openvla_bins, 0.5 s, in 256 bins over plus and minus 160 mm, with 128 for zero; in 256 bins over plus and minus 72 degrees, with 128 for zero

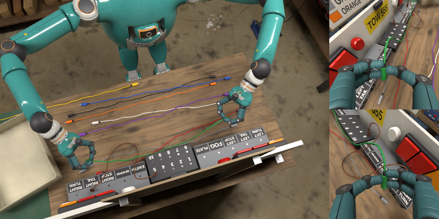R -276 199 959, 58 66 47, -32 72 -62, 4, tips 0 -11 128, 12 10 130, -12 11 130. L 233 41 997, -47 79 39, -66 -61 44, 4, tips 0 11 129, 12 -8 130, -12 -11 130. Base. Camera 1110, 1 -35 -94

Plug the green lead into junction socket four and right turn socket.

105 169 102 111 170 147 0 128 128 128 128 128 128 128 128 128 48 188 98 106 95 123 0 128 128 128 128 128 128 128 128 128 128 128 128
